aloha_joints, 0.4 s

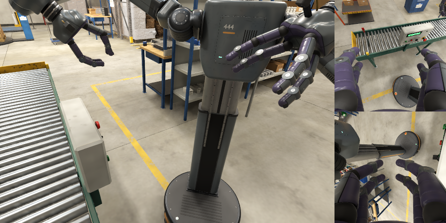R joints 34 125 -50 100 -37 109 -147, 306 -484 1419, -36 55 -75, 52 -55 -65, 31, tips 22 -26 176, 22 24 176, -22 24 176, -22 -24 176. L joints 44 41 -20 126 -97 86 -92, 492 0 1464, 31 -70 -65, -90 -44 5, 151, tips 22 88 176, 22 -88 176, -22 -88 176, -22 88 176. Torso joints 902. Camera 933 -115 1611, -84 -16 -52, -21 98 3
[0.763, 0.714, -0.353, 2.194, -1.691, 1.505, -1.607, 1.00, 0.022, 0.088, 0.176, 0.022, -0.088, 0.176, -0.022, -0.088, 0.176, -0.022, 0.088, 0.176, 0.598, 2.179, -0.865, 1.746, -0.640, 1.895, -2.560, 0.20, 0.022, -0.026, 0.176, 0.022, 0.024, 0.176, -0.022, 0.024, 0.176, -0.022, -0.024, 0.176, 0.902]

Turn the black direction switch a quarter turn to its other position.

[0.766, 0.712, -0.354, 2.191, -1.692, 1.505, -1.608, 1.00, 0.022, 0.088, 0.176, 0.022, -0.088, 0.176, -0.022, -0.088, 0.176, -0.022, 0.088, 0.176, 0.734, 2.293, -1.140, 1.987, -0.650, 1.519, -2.565, 0.04, 0.022, -0.018, 0.173, 0.022, 0.014, 0.172, -0.022, 0.014, 0.172, -0.022, -0.014, 0.172, 0.902]
